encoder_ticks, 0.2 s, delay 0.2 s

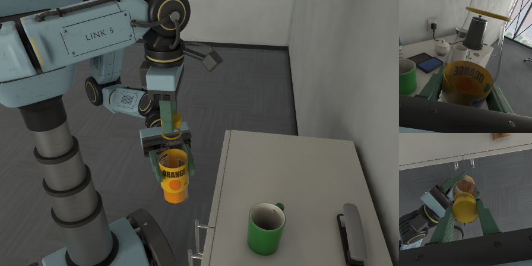R joints 95 -17 -85 67 93 -96 -145, 376 174 315, -1 -1 -100, 76 -65 0, 38. L joints -26 -7 3 135 38 -39 139, 390 170 187, 93 -31 -19, -31 -95 1, 60. Torso joints 364. Camera 842 -79 674, -66 46 -60, 58 82 -1
3132,1854,1086,2808,3111,957,394,38,1753,1965,2079,3579,2476,1608,3628,60,364

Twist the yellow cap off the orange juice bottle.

3167,1865,1102,2792,3096,988,385,28,1752,1971,2119,3589,2486,1606,3643,51,363
